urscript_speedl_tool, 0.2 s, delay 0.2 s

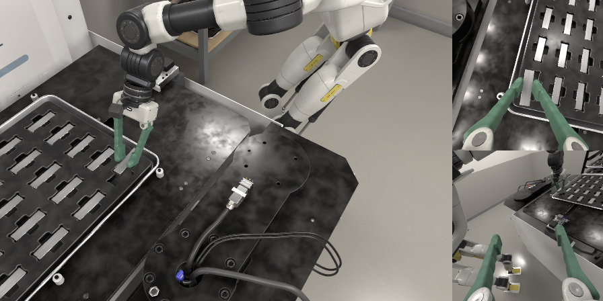R -104 607 1227, 29 42 -86, -95 5 -30, 124. L -222 773 579, -22 88 -42, -88 1 48, 20. Camera 1752, 3 79 62, 100 -3 0

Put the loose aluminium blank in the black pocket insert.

speedl(in_tool([0.000, 0.000, 0.001, 0.00, 0.00, 0.00]), a=5) # right
rq_move(0) # right
speedl(in_tool([-0.016, 0.013, 0.053, 0.00, -0.01, 0.01]), a=5) # left
rq_move(255) # left
